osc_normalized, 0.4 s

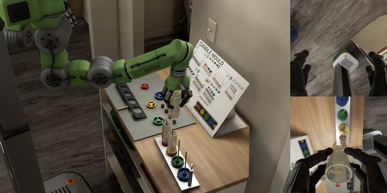R 456 -440 251, 3 7 -100, -97 26 -1, 24, tips 19 -20 146, 18 20 146, -18 20 146, -18 -20 146. L 363 479 249, 0 0 -100, 61 -79 0, 126, tips 18 74 147, 18 -74 147, -18 -74 147, -18 74 147. Base. Camera -302 -1359 1200, 44 66 -61, 83 -55 0

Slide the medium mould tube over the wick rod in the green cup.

[-0.240, -0.518, -0.080, 0.000, 0.000, 0.000, 0.86, 0.000, 0.000, 0.000, 0.000, 0.000, 0.000, 0.000, 0.000, 0.000, 0.000, 0.000, 0.000, 0.000, -0.003, 0.001, 0.000, 0.000, 0.000, -1.00, 0.000, 0.000, 0.000, 0.000, 0.000, 0.000, 0.000, 0.000, 0.000, 0.000, 0.000, 0.000, 0.000, 0.000, 0.000]
